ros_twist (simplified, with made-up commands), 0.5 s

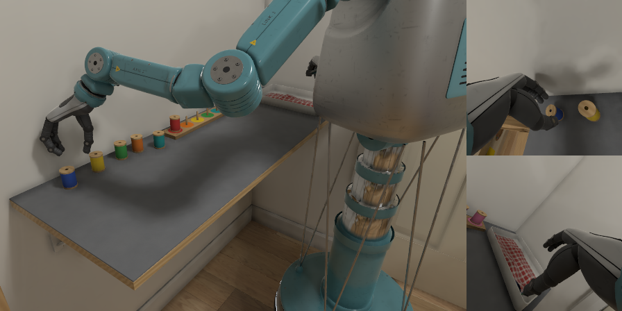R 381 -63 136, 46 -22 -86, 78 -36 51, 90, tips 16 -5 125, 21 99 125, 4 100 125. L 276 736 93, 1 2 -100, -38 -92 -2, 42, tips 15 -18 125, 21 -75 125, 4 -75 125. Base. Camera -520 757 461, 77 -43 -47, -48 -88 3

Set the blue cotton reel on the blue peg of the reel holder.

right_twist: {linear: {x: 0.000, y: 0.000, z: 0.000}, angular: {x: 0.00, y: 0.00, z: 0.00}}
right_gripper: {position: 0.091}
right_thumb: {thumb_x: 0.000, thumb_y: 0.000, thumb_z: 0.000}
right_index: {index_x: 0.000, index_y: 0.000, index_z: 0.000}
right_middle: {middle_x: 0.000, middle_y: 0.000, middle_z: 0.000}
left_twist: {linear: {x: -0.014, y: 0.036, z: -0.033}, angular: {x: 0.00, y: 0.00, z: 0.00}}
left_gripper: {position: 0.043}
left_thumb: {thumb_x: 0.000, thumb_y: 0.000, thumb_z: 0.000}
left_index: {index_x: 0.000, index_y: 0.000, index_z: 0.000}
left_middle: {middle_x: 0.000, middle_y: 0.000, middle_z: 0.000}
cmd_vel: {linear: {x: 0.000, y: 0.000}, angular: {z: 0.000}}
